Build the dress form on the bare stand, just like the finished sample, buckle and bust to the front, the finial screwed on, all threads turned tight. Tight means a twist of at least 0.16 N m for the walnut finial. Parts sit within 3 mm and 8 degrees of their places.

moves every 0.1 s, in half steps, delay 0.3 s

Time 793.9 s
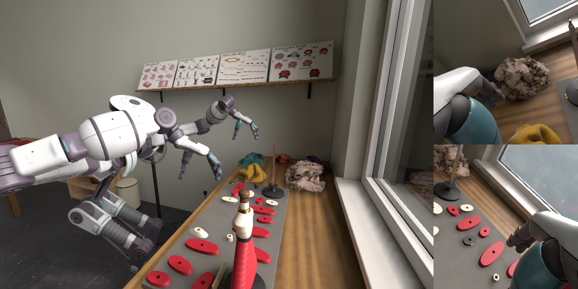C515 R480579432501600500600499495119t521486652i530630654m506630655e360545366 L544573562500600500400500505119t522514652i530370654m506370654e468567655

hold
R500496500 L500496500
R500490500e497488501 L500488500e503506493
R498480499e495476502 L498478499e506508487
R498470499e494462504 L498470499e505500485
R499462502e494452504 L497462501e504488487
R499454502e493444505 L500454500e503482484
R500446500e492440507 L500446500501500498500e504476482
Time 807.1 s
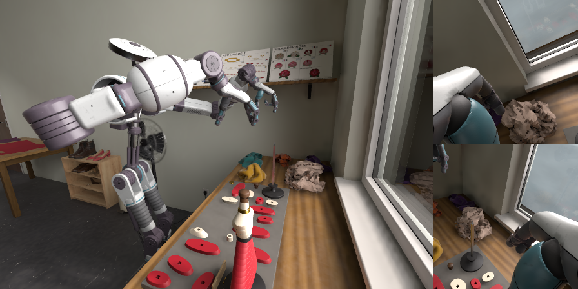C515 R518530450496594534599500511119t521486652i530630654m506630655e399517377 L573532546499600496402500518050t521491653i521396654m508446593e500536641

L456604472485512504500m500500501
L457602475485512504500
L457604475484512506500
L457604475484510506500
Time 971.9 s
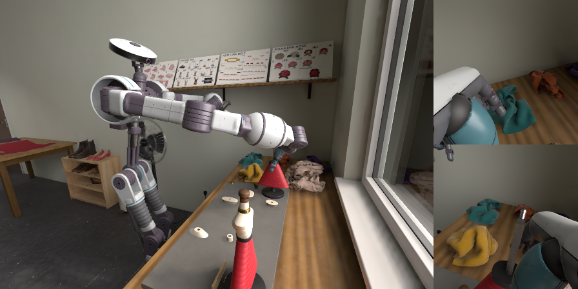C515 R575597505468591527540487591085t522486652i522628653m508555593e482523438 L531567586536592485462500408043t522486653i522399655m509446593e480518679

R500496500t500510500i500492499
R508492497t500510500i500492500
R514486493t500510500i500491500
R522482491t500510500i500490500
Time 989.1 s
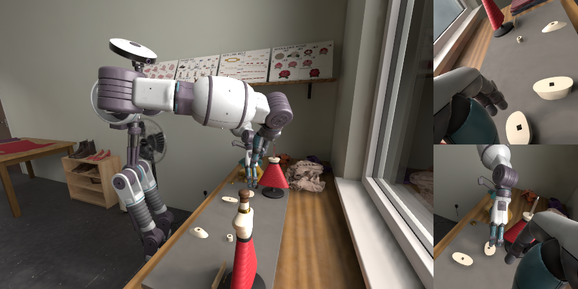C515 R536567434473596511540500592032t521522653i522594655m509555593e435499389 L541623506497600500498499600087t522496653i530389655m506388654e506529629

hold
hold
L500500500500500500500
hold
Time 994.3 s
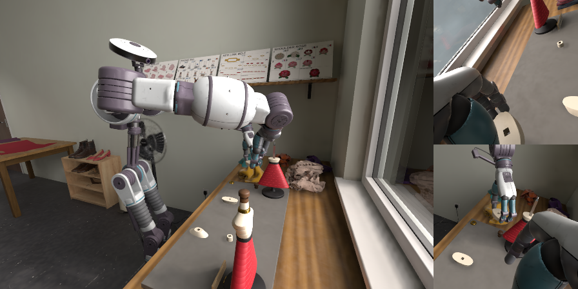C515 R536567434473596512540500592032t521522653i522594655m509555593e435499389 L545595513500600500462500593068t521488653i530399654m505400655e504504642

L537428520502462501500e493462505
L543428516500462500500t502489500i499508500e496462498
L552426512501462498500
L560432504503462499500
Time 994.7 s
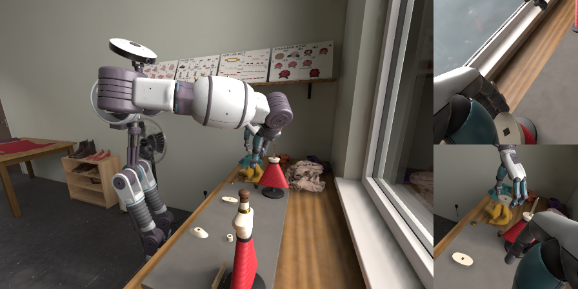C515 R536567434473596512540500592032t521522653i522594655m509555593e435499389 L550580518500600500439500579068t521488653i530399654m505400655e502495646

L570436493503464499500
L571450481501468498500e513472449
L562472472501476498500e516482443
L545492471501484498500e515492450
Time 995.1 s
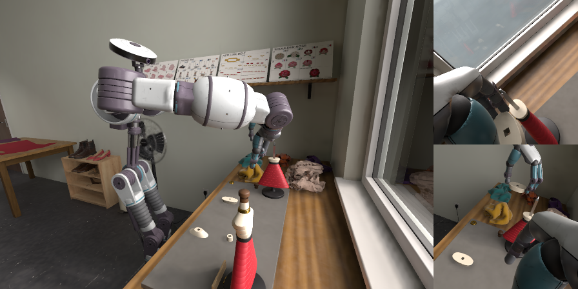C515 R536567434473596511540500592032t521522653i522594655m509555593e435499389 L560565521499600500420500560068t523488653i530399654m505401655e502488644

L528504478501490498500
L512506488t499489499m501503499
hold
hold
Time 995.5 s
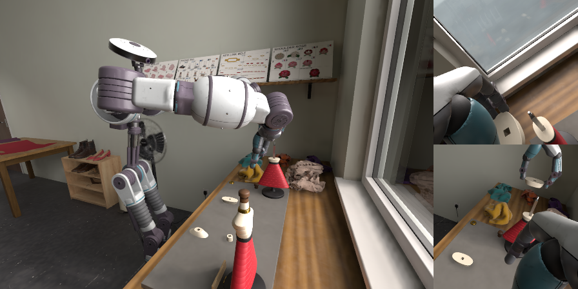C515 R536567434473596512540500592032t521522653i522594655m509555593e435499389 L573558516499600500410500544068t523488653i530399654m505401655e505484634

L499502502
hold
hold
hold
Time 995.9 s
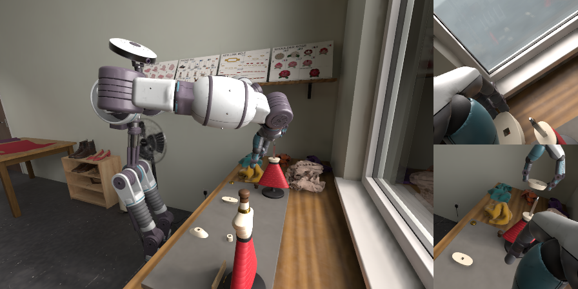C515 R536567434473596511540500592032t521522653i522594655m509555593e435499389 L574559515500600500409500542068t522488653i530399654m506400654e506485632

L503502499
hold
L500500500
hold
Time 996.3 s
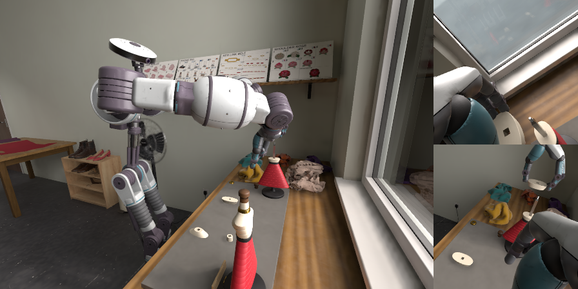C515 R536567434473596512540500592032t521522653i522594655m509555593e435499389 L575559515500600500409500542068t521488653i530399654m506400654e506485632

L500500500500498500500
L501500494
L499502484
L499502471
L500506458
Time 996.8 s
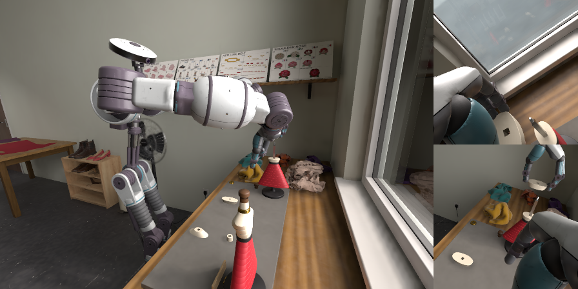C515 R536567434473596511540500592032t521522653i522594655m509555593e435499389 L575559515500600500409500542068t521488653i530399654m506400654e506485632

L501506456500498500500t501489500
L502508463
L500510476e505498476
L501514489
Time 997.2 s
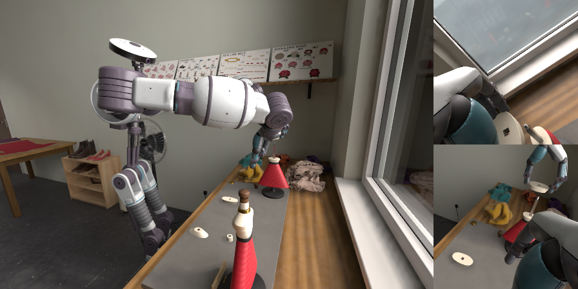C515 R536567434473596511540500592032t521522653i522594655m509555593e435499389 L575560509500600500409500542068t521488653i530399654m506400654e507486627

L501516498
L499520502
L499522502
L500524500
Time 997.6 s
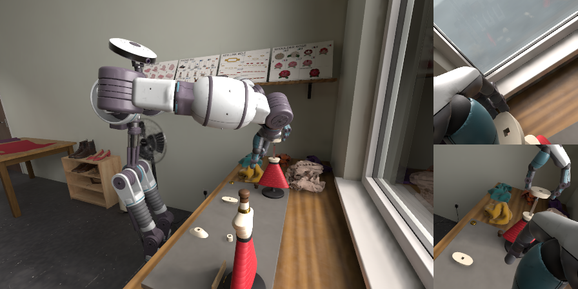C515 R536567434473596512540500592032t521522653i522594655m509555593e435499389 L575562504500600500409500541068t522488653i530399654m506400654e508486621

L500530500
L500536500
L502544501
L503556499e505524494
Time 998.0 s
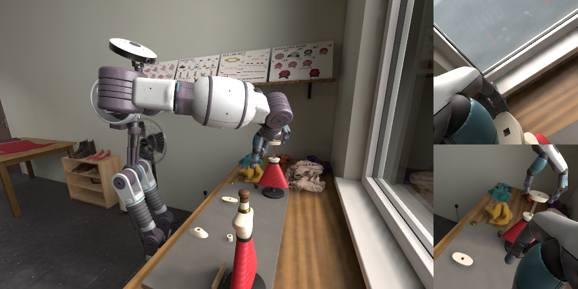C515 R536567434473596511540500592032t521522653i522594655m509555593e435499389 L575566504500600500409500541068t522488653i530399654m506400654e509489621

L502564501t501487499i499507499m500503500e506526492
L502558501i499508499m500505500e503528493
L502544501t500492499i500506500m500505500e503524495
L502532501t499492499i501506500m500504500
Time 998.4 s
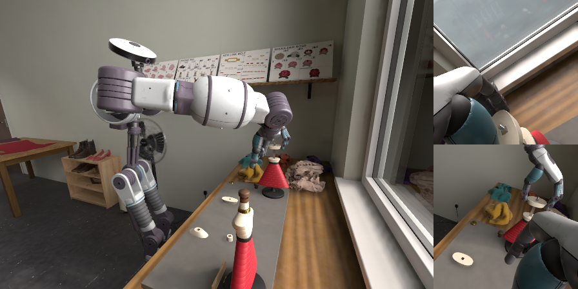C515 R536567434473596511540500592032t521522653i522594655m509555593e435499389 L575575504500600500409500541063t522485653i530401654m506402654e510493621

L500526500
Lt500491499i500508499m500503500
L503500499t501492500
Lt501493500i499506500m500501500
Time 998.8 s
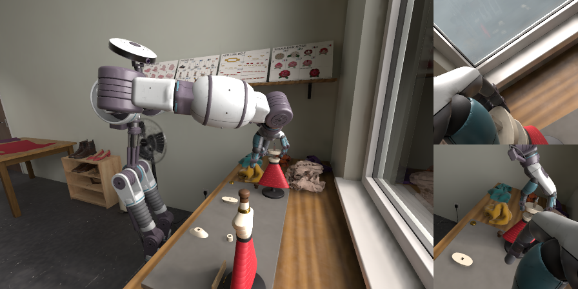C515 R536567434473596511540500592032t521522653i522594655m509555593e435499389 L575585504500600500409500541052t522479653i530406654m506408654e510498619

Lt501495500i499504500
Lt500497500i500502500
Lt500499500i500501500
L502498501t499500500i500500499m500499500
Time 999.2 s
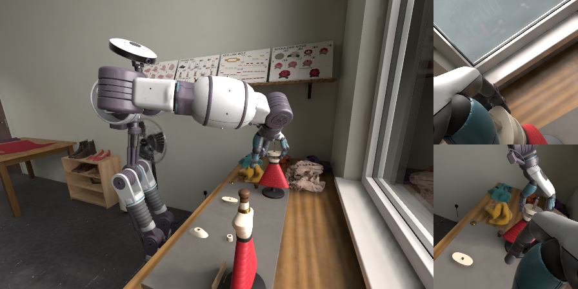C515 R536567434473596512540500592032t521522653i522594655m509555593e435499389 L575586504500600500409500541050t522479653i530407654m506410654e510499619

hold
Lt500500499i500499500m500498500
Lt500501500i500499500m500498500
Lt500504500i500495500m500495500
Lt500509500i500490500m500488500
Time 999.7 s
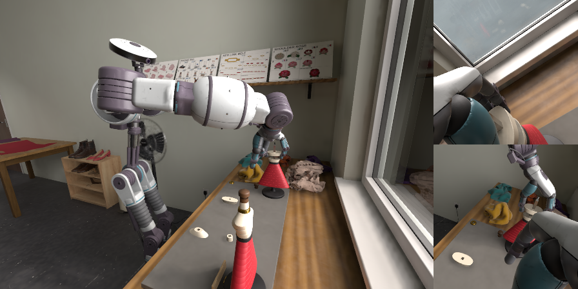C515 R536567434473596512540500592032t521522653i522594655m509555593e435499389 L575586504500600500409500541054t522482653i530405654m506409654e510499619

Lt500512500i500488500m500486500
Lt500512500i500489500m500486500
L500492500t500510500i500490500m500488500
L498480499t500510500i500490500m500489500
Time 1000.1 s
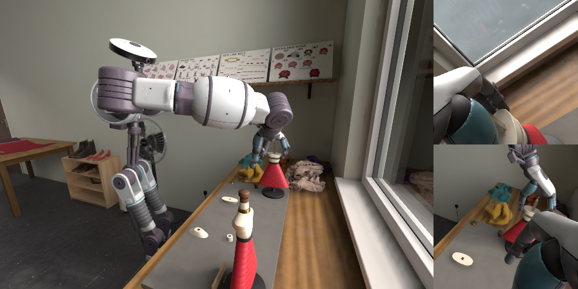C515 R536567434473596511540500592032t521522653i522594655m509555593e435499389 L575586504500600500409500541069t522488653i530397654m506400654e510499620

L498472495m500492500
L497472488t500503500i500496500
L490480471
L478490449e506490459
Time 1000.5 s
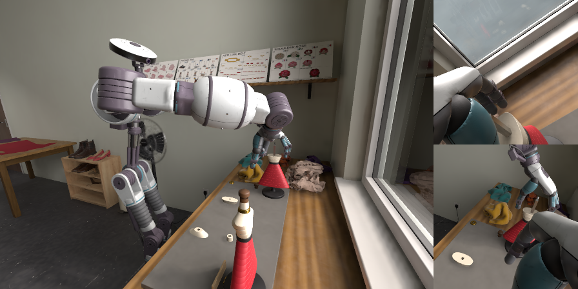C515 R536567434473596512540500592032t521522653i522594655m509555593e435499389 L575583504500600500409500541098t521502653i530384654m506384654e510498620

L458508435e506496450
L435526436e506506454
L414542448e505516467
L404552463e504524478
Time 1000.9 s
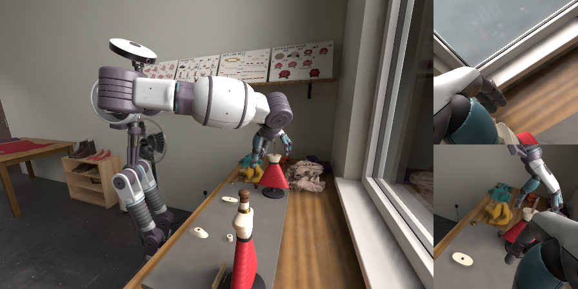C515 R536567434473596511540500592032t521522653i522594655m509555593e435499389 L572580497500600500409500541102t521503653i530381654m506381654e511496616

L404556479e502526486
L406562488e502532490
L405572495e502540490
L409574496502502501500e502544492
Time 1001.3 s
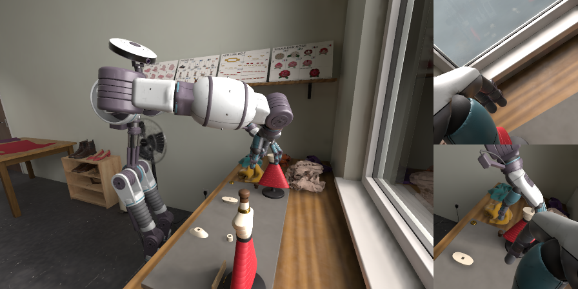C515 R536567434473596512540500592032t521522653i522594655m509555593e435499389 L555588487501600500409501541102t521503653i530381654m506381654e512499609

L414574499502504501500e500546491
L417578502502506501500e499550493
L419584503499506502500e497556492
L423588503499508502500e496560489
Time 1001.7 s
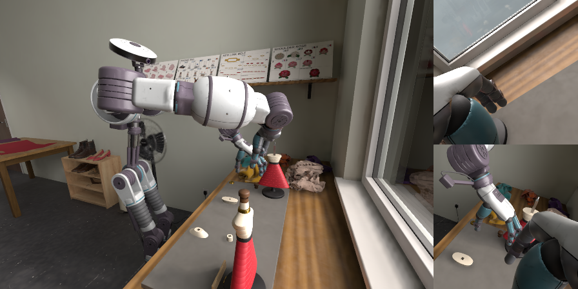C515 R536567434473596511540500592032t521522653i522594655m509555593e435499389 L538601486501600500409501541102t521503653i530381654m506381654e512506607

L436584500500506500500e495558487
L447578499502504501500e494556484
L462560495e494544484
L476544495500502500500e494532488
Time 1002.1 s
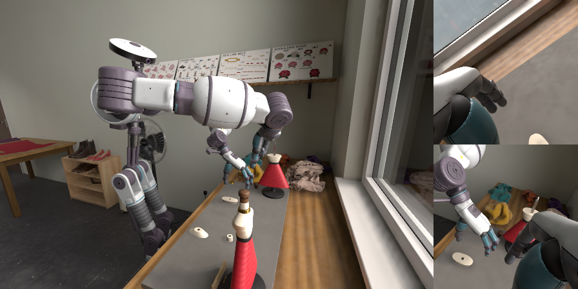C515 R536567434473596511540500592032t521522653i522594655m509555593e435499389 L519620487500600500411500546102t521503653i530381654m506381654e512517605

L487526496
hold
hold
hold
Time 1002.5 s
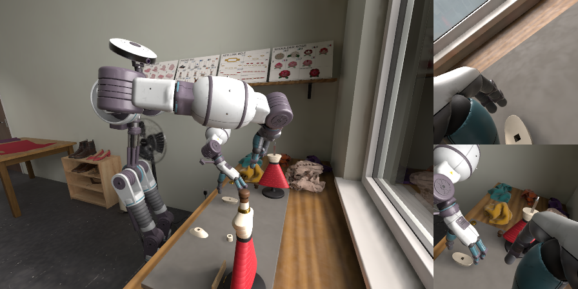C515 R536567434473596512540500592032t521522653i522594655m509555593e435499389 L513630486500600500412500547102t521503653i530381654m506381654e511527602

hold
hold
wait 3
L497502496500502500500
L495506493500504500500
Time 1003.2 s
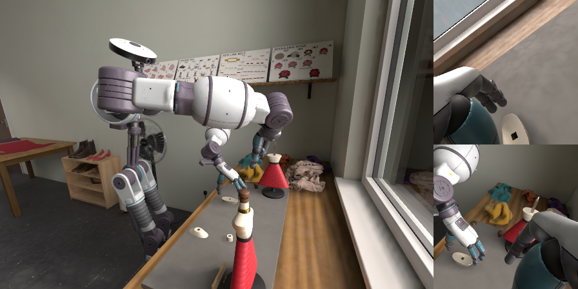C515 R536567434473596512540500592032t521522653i522594655m509555593e435499389 L512632486500600500412500547102t521503653i530381654m506381654e510528602

L495510496
L498514499
L500520500
L500524500
L500522500
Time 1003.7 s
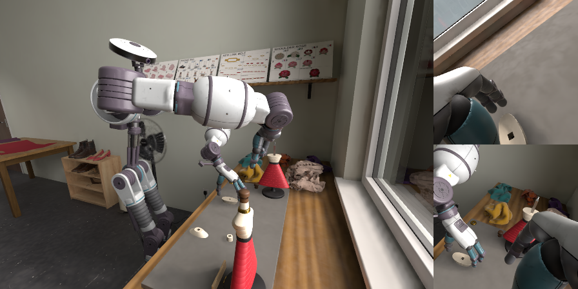C515 R536567434473596512540500592032t521522653i522594655m509555593e435499389 L511633485500600500413500549102t521503653i530381654m506381654e510529601

L500518500e500506496
hold
hold
hold
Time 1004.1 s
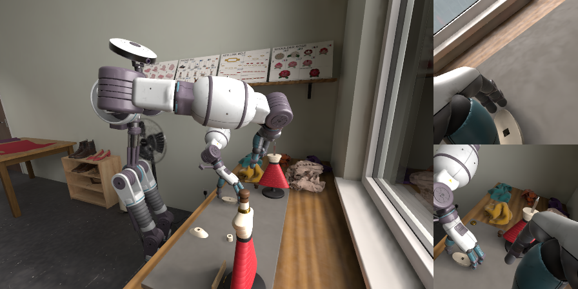C515 R536567434473596511540500592032t521522653i522594655m509555593e435499389 L511637485500600500412500548102t521503653i530381654m506381654e510532601

hold
L500502500
L500504500
hold
hold
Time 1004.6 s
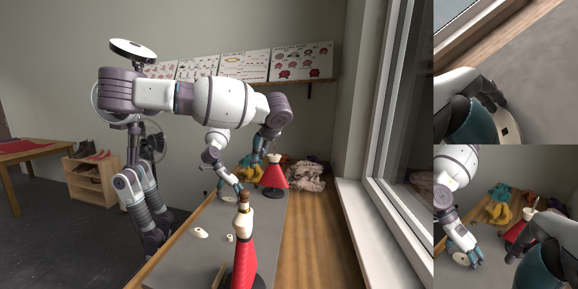C515 R536567434473596512540500592032t521522653i522594655m509555593e435499389 L511638485500600500413500548102t521503653i530381654m506381654e510532600

L500496500t500495500i500504500m500504500
L500490500t500491500i500508500m500508500
Lt500489500i500510500m500510500
Lt500489500i500510500m500511500
L498500499t500499500i500501500m500505500
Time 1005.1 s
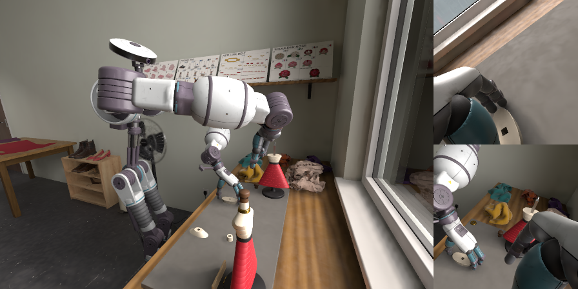C515 R536567434473596511540500592032t521522653i522594655m509555593e435499389 L511638485501600500412500548101t521503653i530381654m506381654e510532600

Lt500496500i499502500m500499500
Lt500490500i499504500m500499500
Lt500487500i500507500m500501500
Lt500489501m500503500
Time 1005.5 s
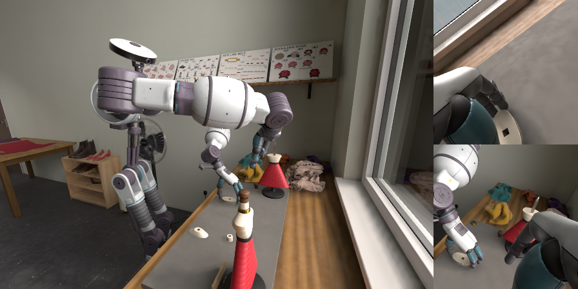C515 R536567434473596512540500592032t521522653i522594655m509555593e435499389 L511637485500600500413500548083t522495653i530391654m506392654e510531600

Lt500488501i500510501m500506500
hold
Li499509500
hold
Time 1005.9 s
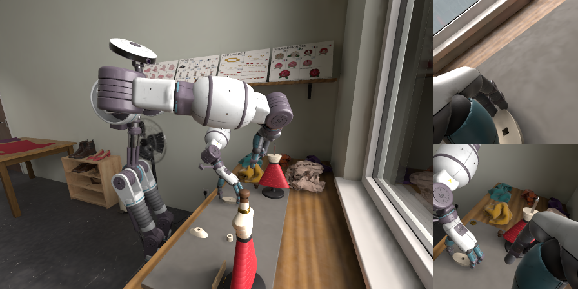C515 R536567434473596512540500592032t521522653i522594655m509555593e435499389 L511637485500600500413500548082t521493653i530390654m506390654e510531600

hold
L500488500
L502476501
L507458503e505468509
L513448506e507458512
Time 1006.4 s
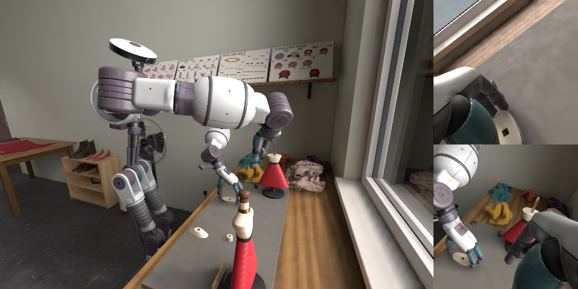C515 R536567434473596512540500592032t521522653i522594655m509555593e435499389 L511637485500600500413500548081t521493653i530392655m505392654e510531600

L526428510e508444521
L535416515502498501500e507438528
L548402516500496500500e505428531
L550400517e504426533
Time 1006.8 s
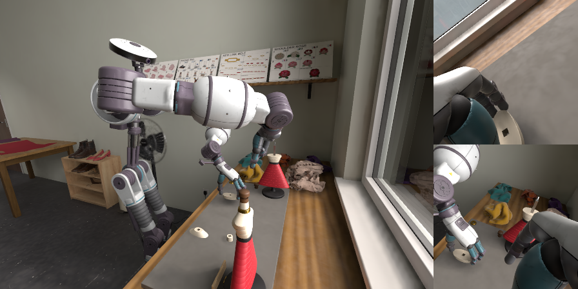C515 R536567434473596512540500592032t521522653i522594655m509555593e435499389 L512631485500600500413500549081t521493654i530392654m505392654e511526602

L551400518499498502500e502428534
L554400517502498501500e499428530
L558400517500496500500e495430529
L558404517500496500500e493436528
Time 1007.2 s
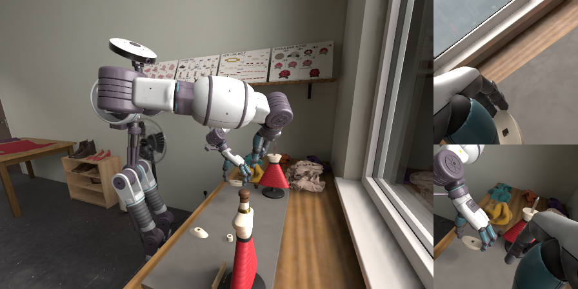C515 R536567434473596512540500592032t521522653i522594655m509555593e435499389 L521611488500600500412500547081t521493654i530392654m505392654e512512608

L562406519500496500500e492442527
L565406518500496500500e491444523
L569408517e490446522
L569412517500496500500e491454520
